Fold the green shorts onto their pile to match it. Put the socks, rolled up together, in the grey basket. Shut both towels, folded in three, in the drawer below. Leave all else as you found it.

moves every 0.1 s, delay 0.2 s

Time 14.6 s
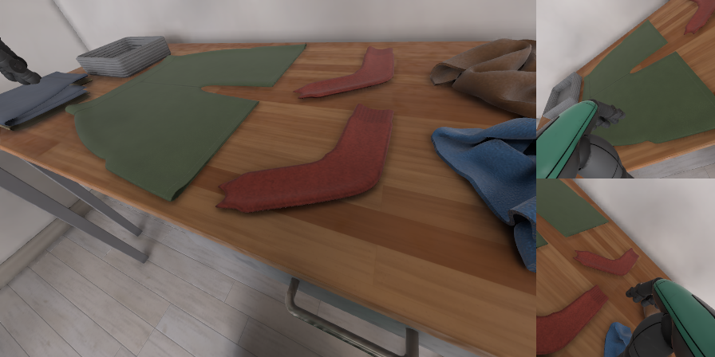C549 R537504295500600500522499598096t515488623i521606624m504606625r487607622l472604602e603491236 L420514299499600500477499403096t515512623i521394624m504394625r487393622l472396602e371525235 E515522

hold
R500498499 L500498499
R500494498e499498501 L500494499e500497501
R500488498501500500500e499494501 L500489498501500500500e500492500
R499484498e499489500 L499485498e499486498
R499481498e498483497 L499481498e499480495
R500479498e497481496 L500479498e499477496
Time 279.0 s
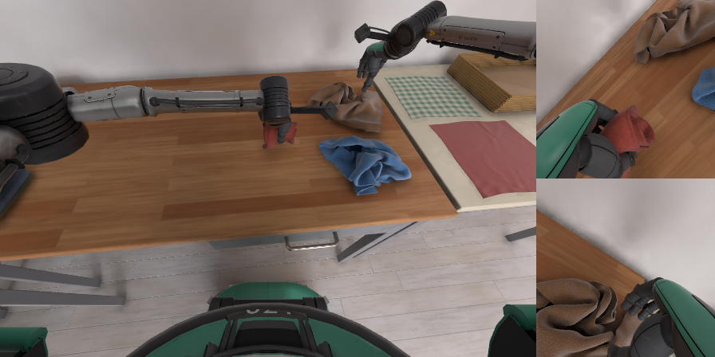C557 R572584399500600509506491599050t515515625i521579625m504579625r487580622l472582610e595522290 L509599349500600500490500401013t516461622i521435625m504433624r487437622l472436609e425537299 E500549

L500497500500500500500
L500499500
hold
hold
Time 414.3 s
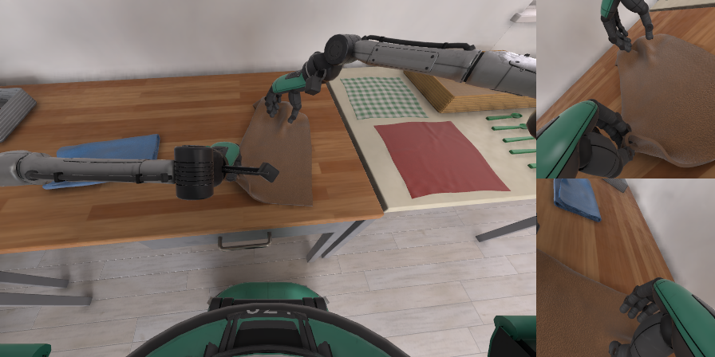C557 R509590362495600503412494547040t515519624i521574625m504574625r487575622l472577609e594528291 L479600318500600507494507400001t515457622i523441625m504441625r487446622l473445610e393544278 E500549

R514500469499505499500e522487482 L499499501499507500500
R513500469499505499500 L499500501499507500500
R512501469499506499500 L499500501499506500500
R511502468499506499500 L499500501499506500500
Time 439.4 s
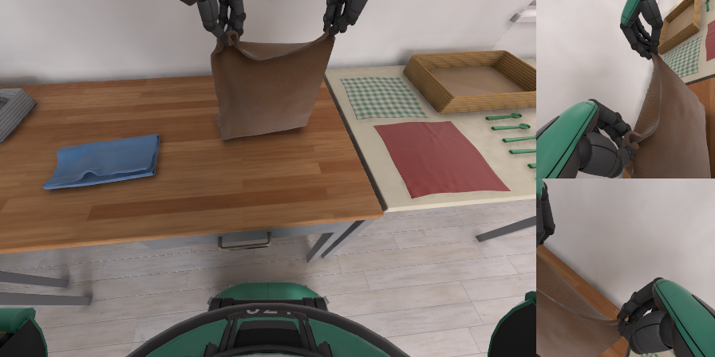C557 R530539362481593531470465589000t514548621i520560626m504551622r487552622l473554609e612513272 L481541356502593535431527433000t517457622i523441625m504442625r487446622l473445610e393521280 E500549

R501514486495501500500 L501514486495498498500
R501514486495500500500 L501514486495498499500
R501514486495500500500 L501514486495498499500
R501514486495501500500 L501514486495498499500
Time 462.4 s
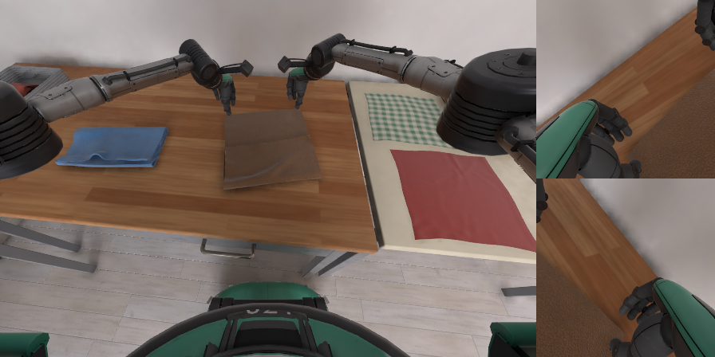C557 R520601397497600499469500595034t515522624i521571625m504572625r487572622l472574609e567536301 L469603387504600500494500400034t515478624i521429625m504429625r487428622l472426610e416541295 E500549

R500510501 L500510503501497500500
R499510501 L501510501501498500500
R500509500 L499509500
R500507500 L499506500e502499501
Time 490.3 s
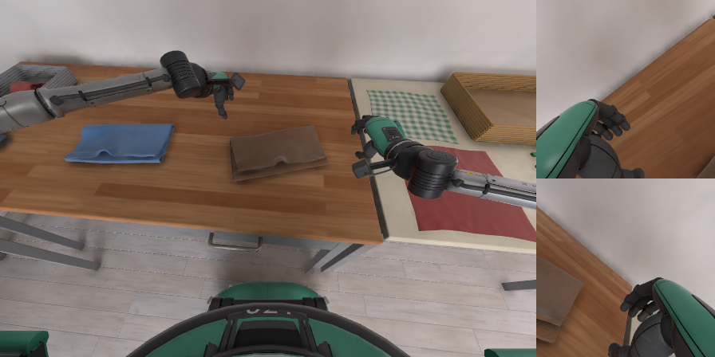C557 R558594342496587549493450587045t514517624i521577625m504577625r487577622l472579609e625536247 L470592375508598520487520403054t515488625i521419625m504419625r487418622l473416609e399538286 E500549

R499499499 B472531495
B469534495
B466537494
B464539493
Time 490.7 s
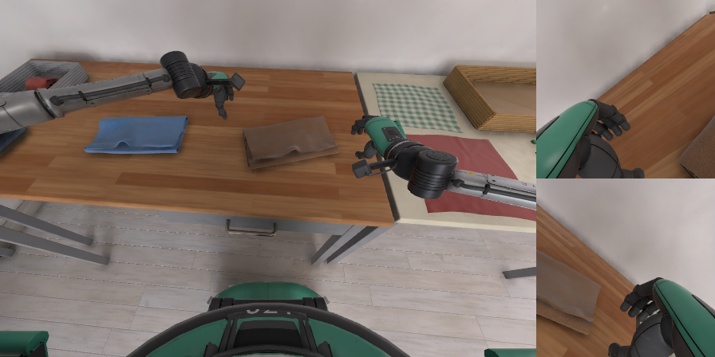C557 R558594342496587549493450587045t514517624i521577625m504577625r487577622l472579609e627536249 L470593375508598519487520403054t515488625i521419625m504419625r487418622l473416609e401538287 E500549

B462541493
B461543493
B460544493
B460545493
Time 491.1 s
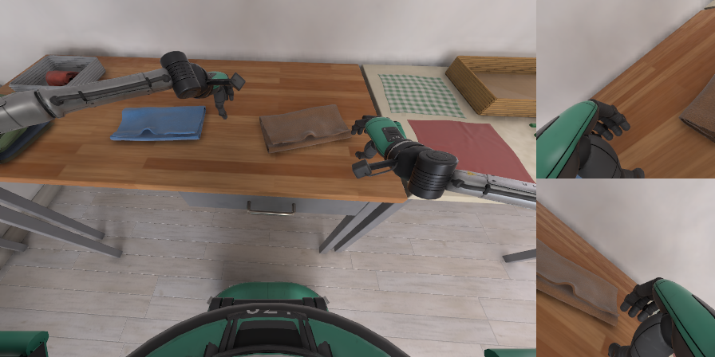C557 R558594342496587549493450587045t514517624i521577625m504577625r487577622l472579609e626536247 L470592375508598520487520403054t515488625i521419625m504419625r487418622l473416609e399538286 E500549

B459545493
B459544493
B460543493
B462543493
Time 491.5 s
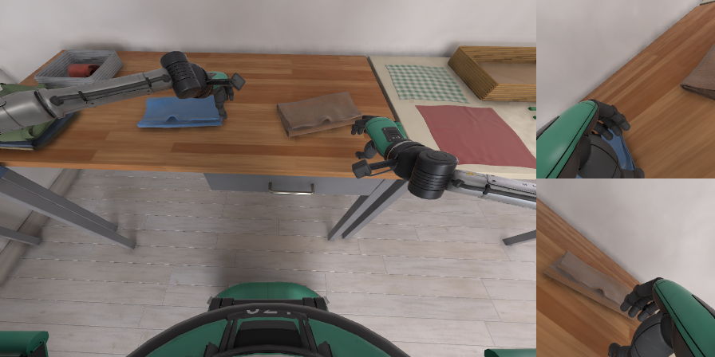C557 R558593342496587549493450587045t514517624i521577625m504577625r487577622l472579609e626536247 L470593375508598520487520403054t515488625i521419625m504419625r487418622l473416609e399538286 E500549

B463541493
B464539494
B466537494
B469534494
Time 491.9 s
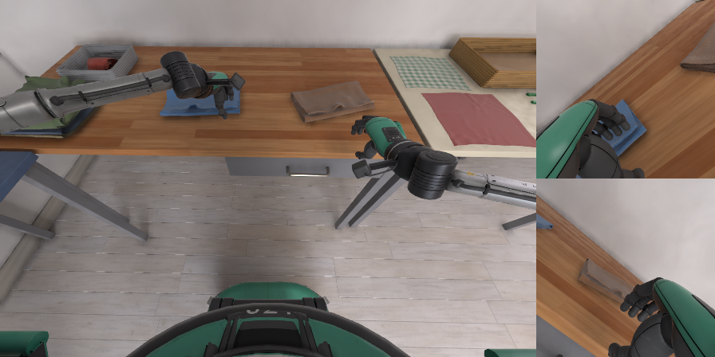C557 R558593342496587549493450587045t514517624i521577625m504577625r487577622l472579609e628536249 L470593375508598520487520403054t515488625i521419625m504419625r487418622l473416609e401538287 E500549

B472531495
B475528496
B478524496
B482520497
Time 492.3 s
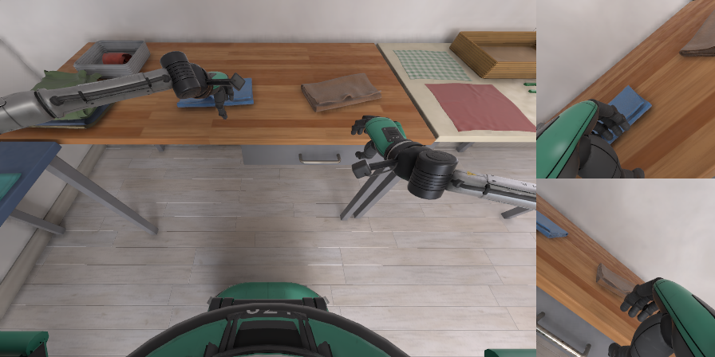C557 R558593342496587550493450586045t514517624i521577625m504577625r487577622l472579609e626536247 L470592375508598520487521403054t515488625i521419625m504419625r487418622l473416609e399538286 E500549

B485516497
B489512498
B493507499
B497503500
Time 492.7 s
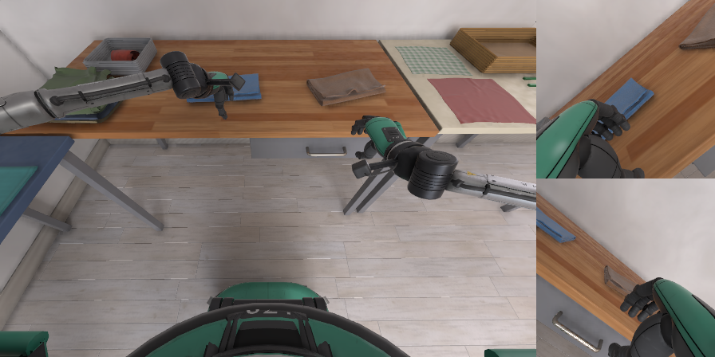C557 R558593342496587550493450586045t514517624i521577625m504577625r487577622l472579609e626536247 L470592375508598520487521403054t515488625i521419625m504419625r487418622l473416609e399538286 E500549

hold
hold
hold
hold
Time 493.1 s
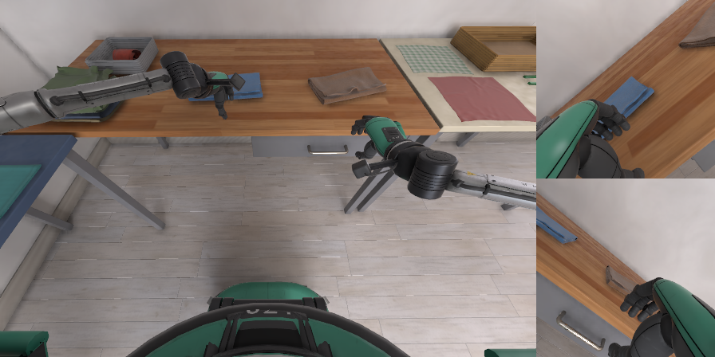C557 R558594342496587549493450587045t514517624i521577625m504577625r487577622l472579609e626536247 L470593375508598520487520403054t515488625i521419625m504419625r487418622l473416609e399538285 E500549

R499503499502500500500
R499508499504500500500t501501500i500499500m500499500r500499500
R498514500506501500500
R497518500508501500500l500499500
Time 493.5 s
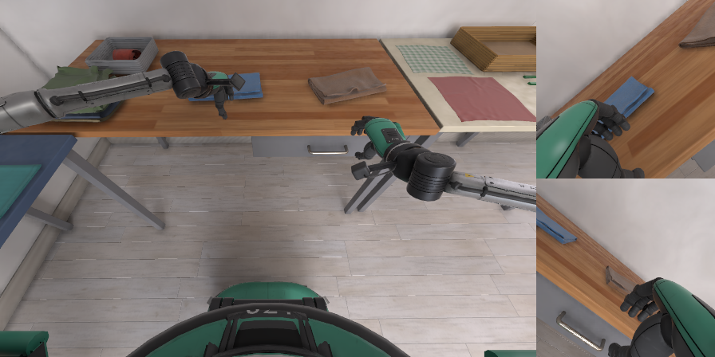C557 R558595342496585552493448585045t515517624i521577625m504577625r487577622l472579609e626537248 L470592375508598520487520403054t515488625i521419625m504419625r487418622l473416609e399538286 E500549

R496522500510501501500t500501500
R496525501511501501500t500501500i500499500m500499500r500499500l500498500
R496525501512501500500t500504500i500498500
R496524502512501500500t500501500m500499500r500499500
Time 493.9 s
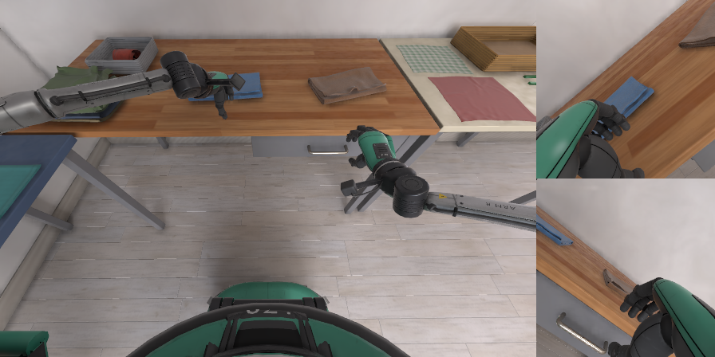C557 R556602343496579561495439579043t515518624i521576625m504576625r487576622l472578609e624541250 L470592375508598520487520403054t515488625i521419625m504419625r487418622l473416609e399538286 E500549

R496524503511501501500t500503500m500499500
R496523504510501501500t500499500
R496522506509502500500e485520517
R496522509509502500500
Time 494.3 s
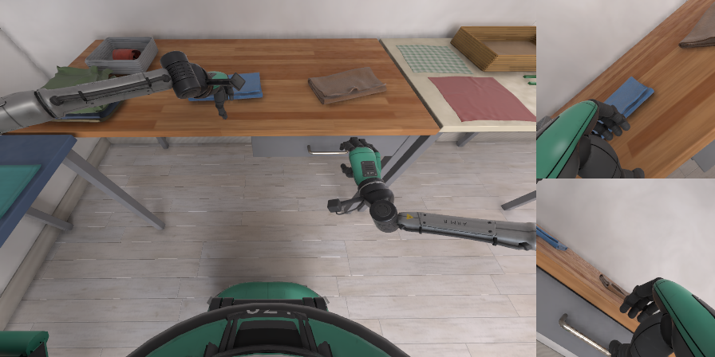C557 R555614345497566575497425566039t515520624i521574625m504574625r487575622l472577609e618553257 L470592375508598520487520403054t515488625i521419625m504419625r487418622l473416609e399538286 E500549

R496521512508501500500
R496520513507501500500
R497517513507501500500
R498515512506501500500
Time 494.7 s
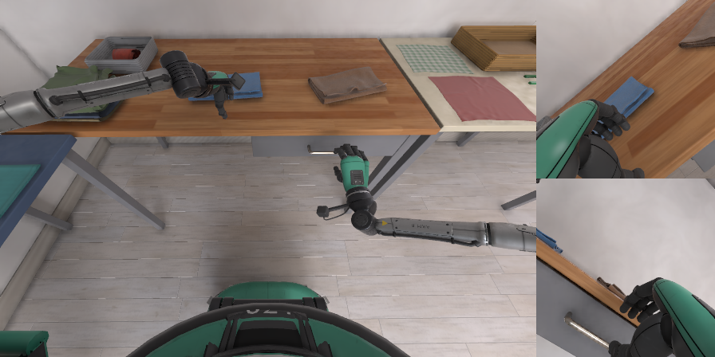C557 R553621349498558582499418558040t515519624i521574625m504574625r487575622l472577609e613559263 L470592375508598520487520403054t515488625i521419625m504419625r487418622l473416609e399538285 E500549

R498511510505501500500
R498508507
R499504504
hold
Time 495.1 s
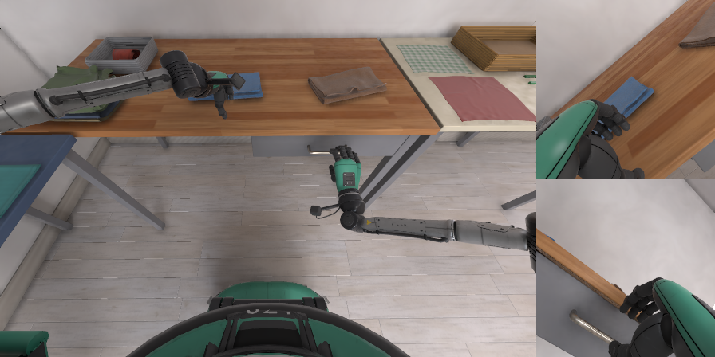C557 R552627354499550586500414550040t515519624i521574625m504574625r487575622l472577609e605567267 L470592375508598520487520403054t515488625i521419625m504419625r487418622l473416609e399538285 E500549

R500499500501500500500
hold
hold
hold
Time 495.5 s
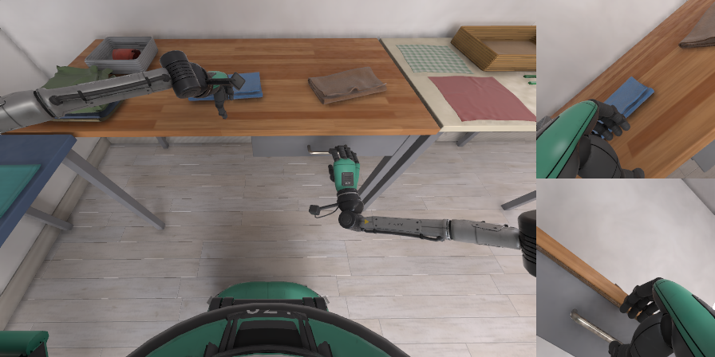C557 R552628355499550587500413550040t515519624i521574625m504574625r487575622l472577609e605567267 L470592375508598520487520403054t515488625i521419625m504419625r487418622l473416609e399538286 E500549

R501501501t500501500r500499500
R501503504t499500500i500501500r500498500l501499500
R500504507t500505500i500498500m500499500
R500505509t500502500i500499500m500498500r500498500l500498500
R501507511499500499500t500503500m500499500l500498500
R501508513t501508499i500496500m500497500r500498500l500498500
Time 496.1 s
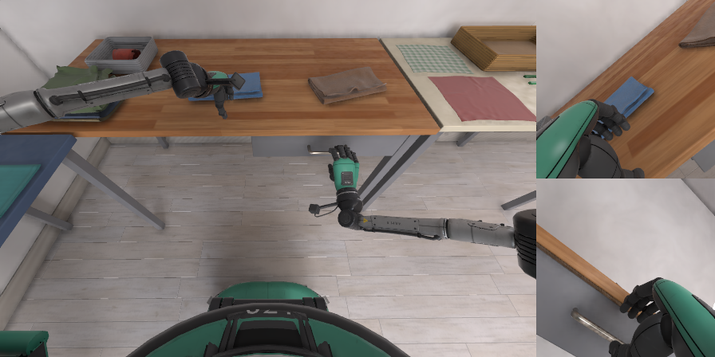C557 R552629357499550587500413550039t515520624i521574625m504574625r487574622l473576609e603568268 L470592375508598520487520403054t515488625i521419625m504419625r487418622l473416609e399538286 E500549

R501507512t500501500i500501500m500499500r500499500e490502508
R500506510t500504499i500498500m500498500r500499500l500499500
R500504508500501500500t499497500
R500503505i500499500
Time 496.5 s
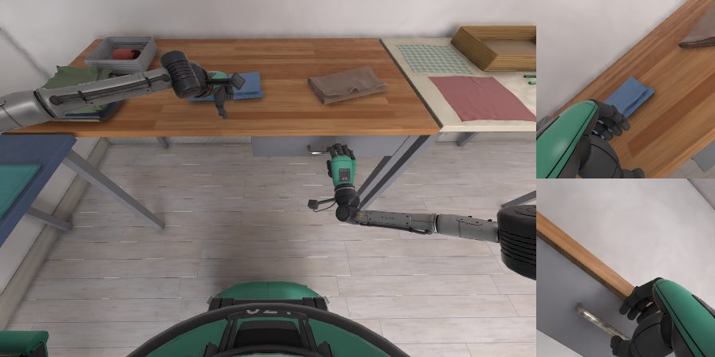C557 R553633362499550587499413550031t516526624i521572625m504571625r487572622l473574609e599570271 L470592375508598520487520403054t515488625i521419625m504419625r487418622l473416609e399538286 E500549

R500501503t500497501
hold
hold
hold
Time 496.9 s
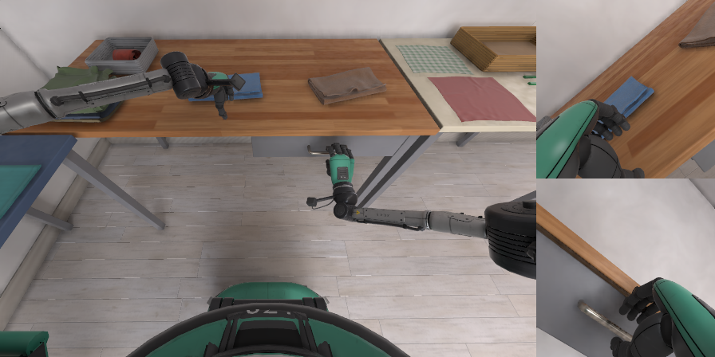C557 R552634365500550586500414550032t515524624i521571625m504570625r487571622l472574609e597571272 L470593375508598520487520403054t515488625i521419625m504419625r487418622l473416609e399538286 E500549

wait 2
R500500501
R500501502
R500501503
R500502504
R500502505
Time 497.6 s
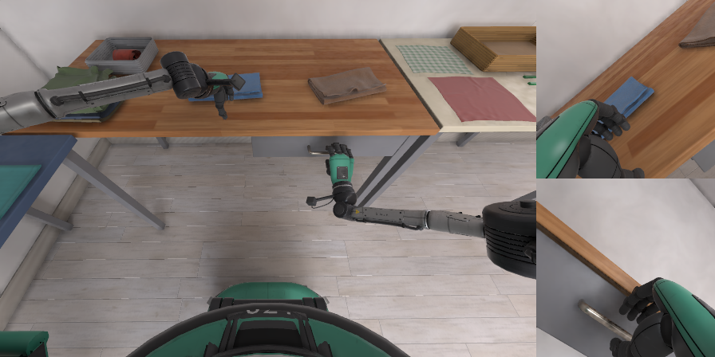C557 R553634365500550586500414550033t515523625i521571625m504570625r487571622l472574609e597571272 L470593375508598520487520403054t515488625i521419625m504419625r487418622l473416609e399538286 E500549

R500502505
R500502504
R500502504
R500502504
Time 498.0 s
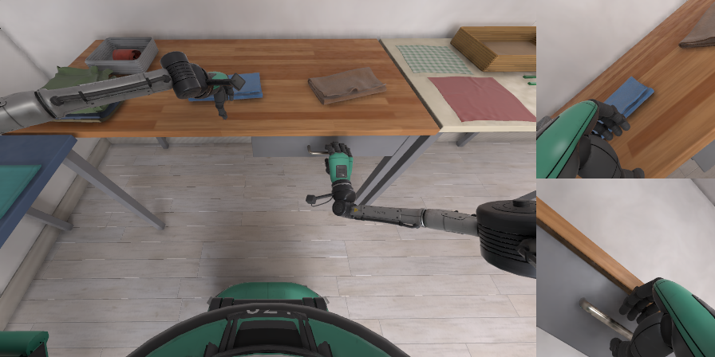C557 R553635368500550586500414550033t515523625i521571625m504570625r487571622l472574609e595572273 L470593375508598520487520403054t515488625i521419625m504419625r487418622l473416609e399538286 E500549

R500502505
R501502505
R500501504500499501500
R500501503
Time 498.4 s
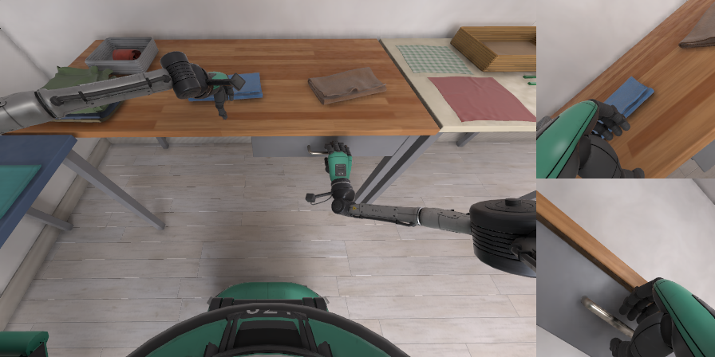C557 R553636370500550586500414550033t515523625i521571625m504570625r487571622l472574609e593573274 L470593375508598520487520403054t515488625i521419625m504419625r487418622l473416609e399538286 E500549

R500501503
hold
hold
hold
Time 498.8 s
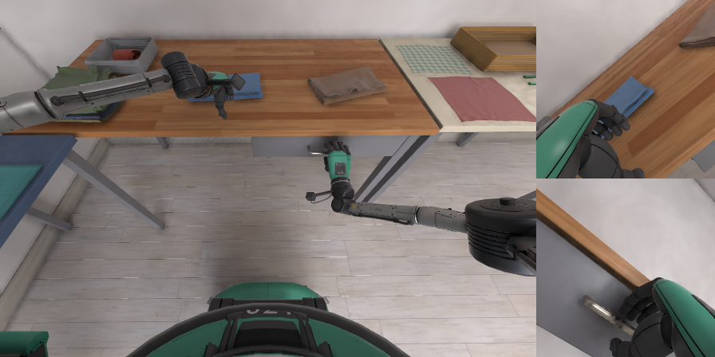C557 R553637371499550586500414550033t515523625i521571625m504570625r487571622l472574609e592573274 L470593375508598520487520403054t515488625i521419625m504419625r487418622l473416609e399538286 E500549

Rt500506500i500496500m500495500r500495500l500495500
hold
Ri500496500m500495500r500495500l500495500
Rt500501500m500501500r500497500l500497500
Rt500505499i500498500m500499500
Rt500501500m500499500
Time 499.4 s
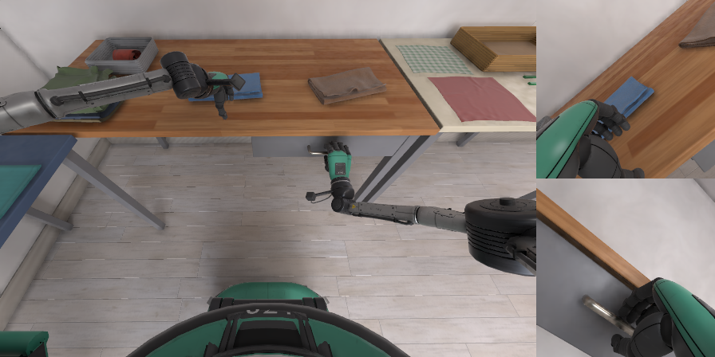C557 R553637371499550586500414550023t515529625i521567625m504566625r487566622l472568609e592573274 L470593375508598520487520403054t515488625i521419625m504419625r487418622l473416609e399538286 E500549

Rt500504500i500496500m500495500r500495500l500495500
R500500500t500503500i500496500m500495500r500495500
Rt500505500i500496500m500495500r500495500l500495500
Rt500504500i500496500m500495500r500494500l500495500
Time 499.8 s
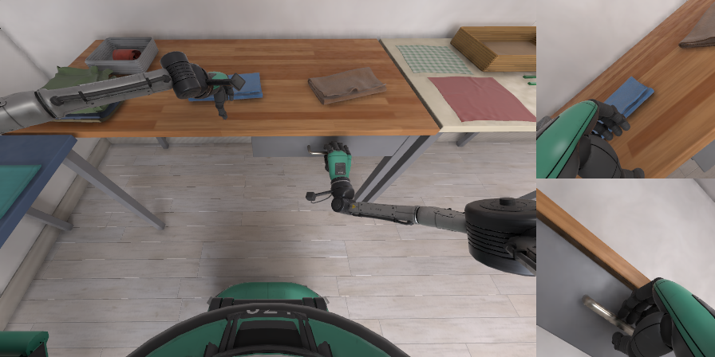C557 R553637371499550586500414550017t515531624i521564625m504563625r487563622l472565609e592573274 L470593375508598520487520403054t515488625i521419625m504419625r487418622l473416609e399538286 E500549

Rt500504500i500496500m500495500r500495500l500495500
Rt500504500i500496500m500495500r500494500l500495500
Rt499500500i500496500m500495500r500500499l500495500
Ri500495500m500499500l501495500
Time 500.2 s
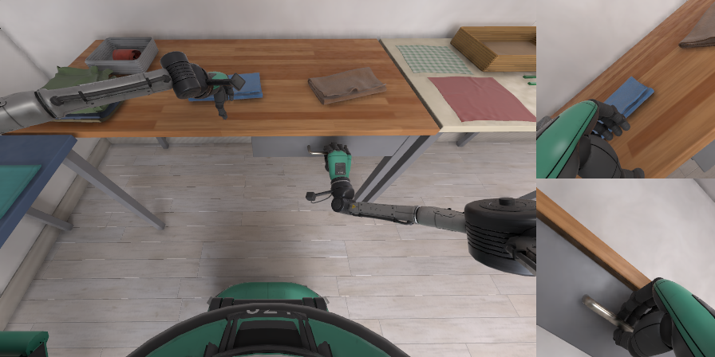C557 R553637371499550586500414550007t515536625i521558625m504557626r487557623l472558609e592573274 L470593375508598520487520403054t515488625i521419625m504419625r487418622l473416609e399538286 E500549

Ri500495500
Rt500503499i500499500m500498499r500499500l500497500
Rt502515495i499494497m500494498r501498499l500498500
Rt503527489i499488494m501491496r501497499
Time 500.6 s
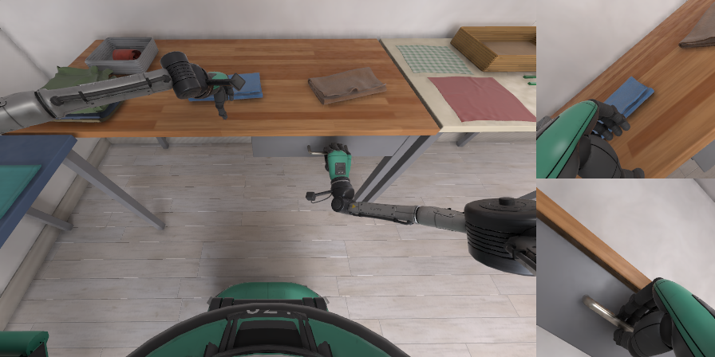C557 R553637371499550586500414550005t515536625i521556626m504556626r487558622l472553610e592573274 L470593375508598520487520403054t515488625i521419625m504419625r487418622l473416609e399538286 E500549

Rt504533484i499483492m501489495r501495498l501497499
hold
Rl501496498
hold
hold
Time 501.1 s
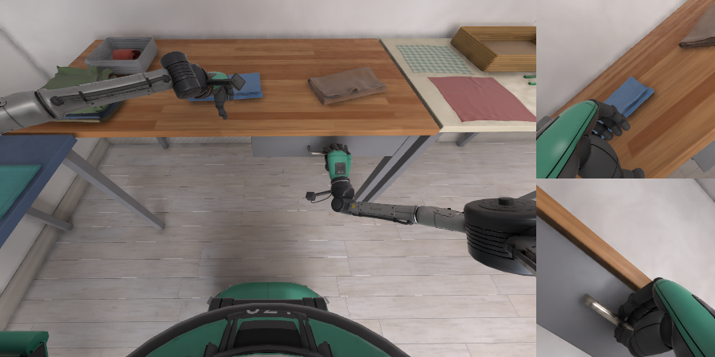C557 R553637371500550586499414550000t516539624i525553625m504553625r488557621l473554610e592573274 L470593375508598520487520403054t515488625i521419625m504419625r487418622l473416609e399538285 E500549

Rl501496499
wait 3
R499498497
R499499496l502496498
R499499494
R499498492
R499498491
R499498491
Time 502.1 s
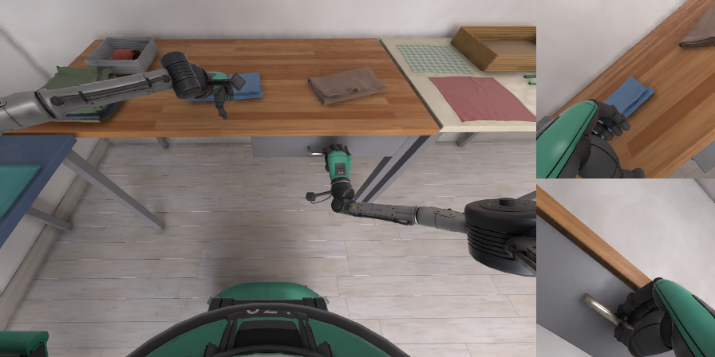C557 R553637370500550586499414550000t516539624i525553625m504553625r488557621l473554609e592573274 L470593375508598519487520403054t515488625i521419625m504419625r487418622l473416609e399538285 E500549

R499498491t503530485i495484492l503497499
R499498491
R499498491
R498498491
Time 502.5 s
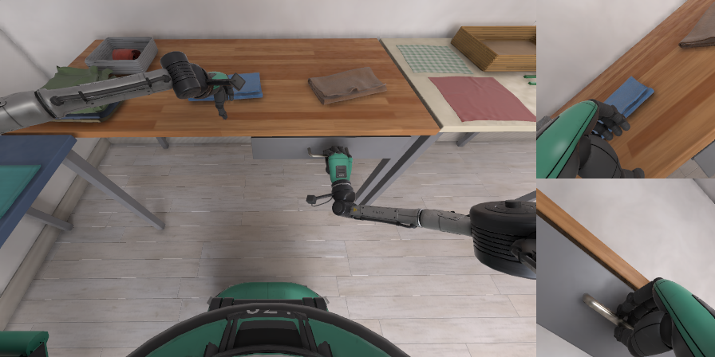C557 R553637368500550586499414550000t516539624i527553624m504553625r488557621l474554609e594573273 L470593375508598519487520403054t515488625i521419625m504419625r487418622l473416609e399538285 E500549

R498498491i492484492m500493496r500496498l501498499
R498498492
R498498493
R499498493i497485493l502498499
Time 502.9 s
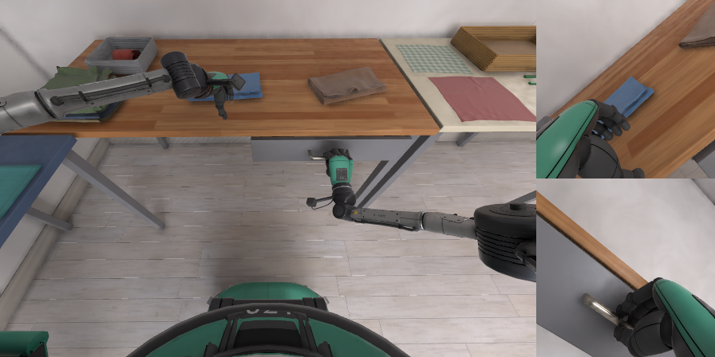C557 R553637365500550586499414550000t515539624i523553624m504552625r487557621l474554609e595573271 L470593375508598519487520403054t515488625i521419625m504419625r487418622l473416609e399538285 E500549

hold
R499498495
hold
hold
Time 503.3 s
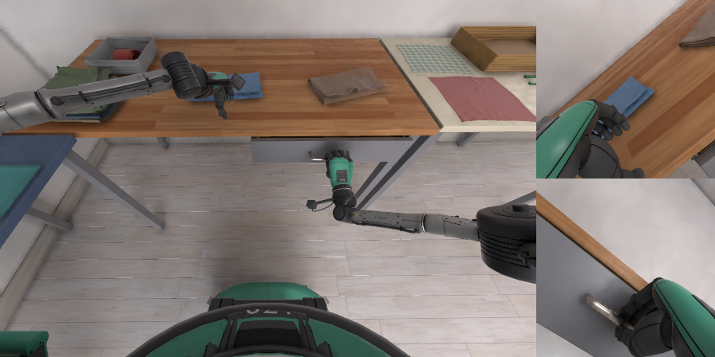C557 R553637364500550586499414550000t515540623i521553624m504552625r487557621l473554609e596573271 L470593375508598519487520403054t515488625i521419625m504419625r487418622l473416609e399538285 E500549

hold
R500497496t504529486i499486494m501492495r501495498l502498499
R500497493
R499497490
R499497487
R499497485e506497497
